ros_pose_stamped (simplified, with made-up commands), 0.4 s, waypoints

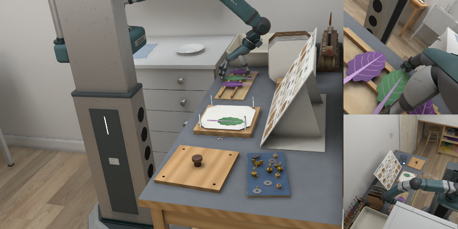R 208 -459 25, -18 -2 -98, -13 99 1, 96, tips 15 -12 123, 21 104 125, 4 106 125. Base. Camera -1466 -842 711, 83 35 -44, 33 -94 -12
pose: {position: {x: 0.2077, y: -0.4590, z: 0.0246}, orientation: {x: 0.066, y: -0.994, z: 0.003, w: 0.089}}
gripper: {position: 0.0960}
thumb: {thumb_x: 0.0149, thumb_y: -0.0124, thumb_z: 0.1229}
index: {index_x: 0.0209, index_y: 0.1040, index_z: 0.1248}
middle: {middle_x: 0.0041, middle_y: 0.1064, middle_z: 0.1253}
base: {forward: 0.0000, left: 0.0000, turn_left: 0.000}

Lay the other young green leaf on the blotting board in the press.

pose: {position: {x: 0.2075, y: -0.4591, z: 0.0251}, orientation: {x: 0.063, y: -0.994, z: 0.006, w: 0.091}}
gripper: {position: 0.0879}
thumb: {thumb_x: 0.0149, thumb_y: -0.0044, thumb_z: 0.1249}
index: {index_x: 0.0209, index_y: 0.0990, index_z: 0.1258}
middle: {middle_x: 0.0041, middle_y: 0.1004, middle_z: 0.1252}
base: {forward: 0.0002, left: 0.0000, turn_left: 0.000}
